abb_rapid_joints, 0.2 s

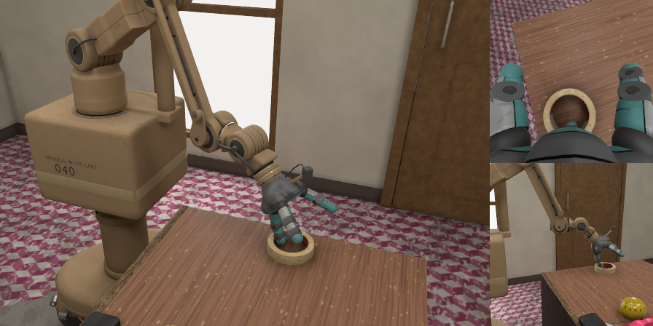R joints -70 60 154 1 44 119, 274 676 82, 23 68 -70, 70 -62 -37, 133, tips 0 -80 120, 70 40 120, -69 40 120. Torso joints 70. Camera 1065 816 639, -84 -29 -46, -34 94 2
MoveAbsJ [-70.0,60.4,154.3,1.0,44.1,119.4], vmax, fine, tool0;
g_MoveTo 132.8;
Set_thumb [0.0,-80.4,119.6];
Set_index [69.5,40.1,119.6];
Set_middle [-69.4,40.1,119.7];
Set_torso [70.4];

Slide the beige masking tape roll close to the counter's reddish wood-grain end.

MoveAbsJ [-70.0,60.1,154.4,1.0,44.5,119.4], vmax, fine, tool0;
Set_middle [-69.5,40.1,119.6];
